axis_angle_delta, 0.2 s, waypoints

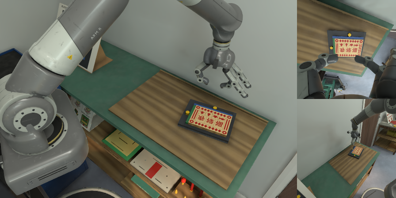R 715 19 200, 3 -4 -100, 57 -82 6, 45, tips 0 -35 158, 30 124 157, 0 33 160, -30 122 159. Camera 124 -485 805, 36 64 -68, 87 -49 0

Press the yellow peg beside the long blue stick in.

position: 0.0 0.0 0.3; rotation: -0.14 0.99 0.05 0.4; gripper: 4.5; thumb: 0.0 0.0 0.0; index: 0.0 0.0 0.0; middle: 0.0 0.0 0.0; ring: 0.0 0.3 -0.3
